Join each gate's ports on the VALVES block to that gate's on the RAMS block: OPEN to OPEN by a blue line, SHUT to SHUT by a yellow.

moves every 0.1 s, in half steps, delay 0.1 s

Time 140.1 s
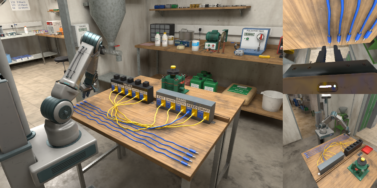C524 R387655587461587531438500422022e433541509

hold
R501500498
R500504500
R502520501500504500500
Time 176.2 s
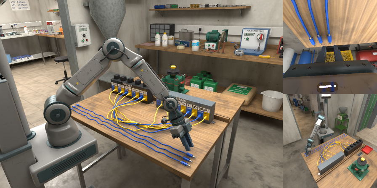C524 R553655431539587469562500578022e468545472

R496518502
R495538504
R498548503
R499544502
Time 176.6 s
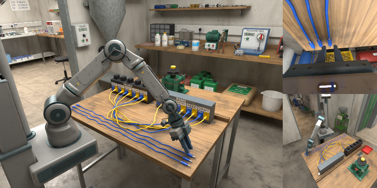C524 R552660432539587469562500578022e469547473

R500530500
R500520500
R500508500
hold
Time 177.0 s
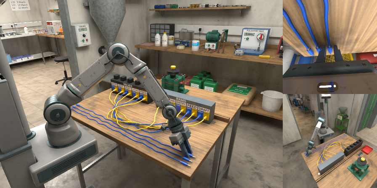C524 R552666432539587469562500578022e472551473

hold
R500504500500500500478
hold
hold
hold
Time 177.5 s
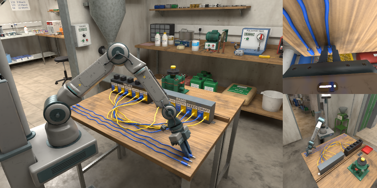C524 R552666432540586469562500578012e472551474

hold
hold
R494474506502496501500
R489444510502494501500
R484410511500494500500
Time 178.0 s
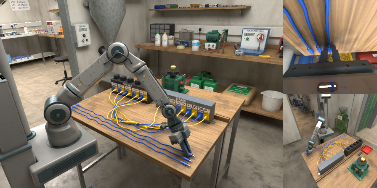C524 R551662433540587470561500579012e471550473

R479398516500492500500e437430489
R479392520500490500500e431428483
R476392521499488502500
R476396530499482502500
